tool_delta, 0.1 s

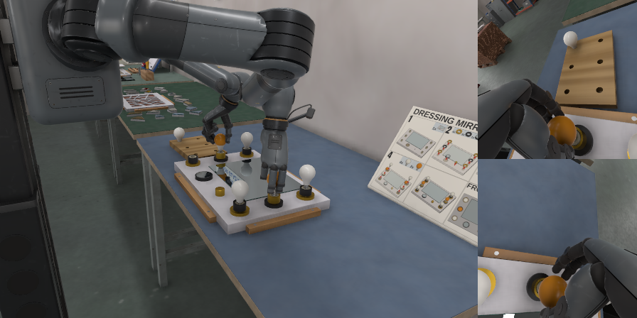R 100 399 885, -5 91 41, -8 40 -91, 53, tips 16 12 123, 27 82 124, 6 81 125, -13 41 66. L -65 399 1222, 12 99 -2, 92 -12 -38, 36, tips 17 -17 124, 26 -70 124, 6 -68 124, -14 -43 56. Base. Camera 507, 0 36 93, 100 -1 0

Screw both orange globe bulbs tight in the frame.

R501500500500500500490t500505500i500495500m500495500r500500500 L501500501500500500487t499500500i500501500m500501500r500500500
